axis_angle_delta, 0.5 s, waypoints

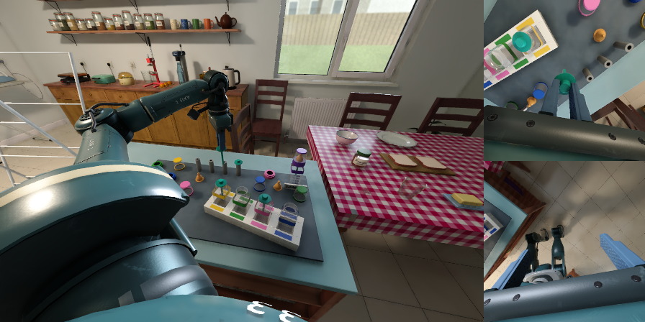R 393 -276 476, 0 0 -100, 0 -100 0, 110. L 395 489 228, 1 1 -100, 36 93 1, 17. Base. Head 46 36. Camera 90 63 531, 56 58 -59, 72 -69 0

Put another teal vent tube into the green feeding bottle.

left position: -4.3 -15.0 0.2; rotation: -0.14 0.24 0.96 1.7; gripper: 1.4
